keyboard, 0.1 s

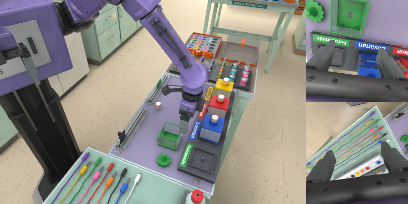R -315 294 368, 0 100 0, 76 0 65, 94. L 128 585 534, 0 100 0, 40 0 92, 86. Base. Camera 704, 0 68 74, 100 0 0

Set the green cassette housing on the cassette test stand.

L> a9 f3 s1
